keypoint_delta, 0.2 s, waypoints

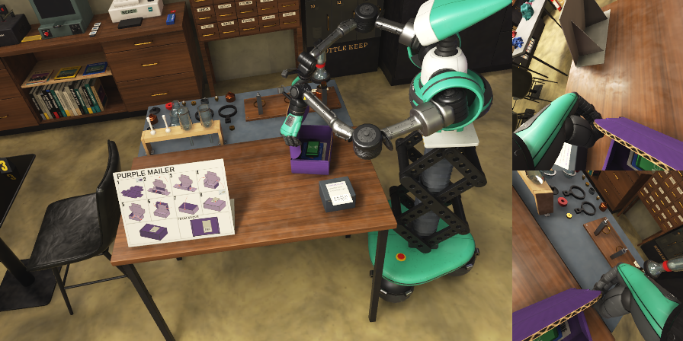R 72 1069 1591, 12 95 -28, -41 30 86, 0, tips 15 38 124, 20 53 125, 5 53 124, -12 52 122, -27 51 109. L 20 1072 1330, 22 95 21, 72 -31 63, 0, tips 14 -38 124, 20 -53 125, 3 -53 126, -12 -51 122, -27 -50 109. Base. Camera 2069, -8 67 73, 99 12 0

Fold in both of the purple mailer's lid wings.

R523500493469500492479500496t502515494i500493497m500497499r500498499l500501500 L522500497475499523477501509t501484494i500508497m501504498r500504498l500500500 B500500500
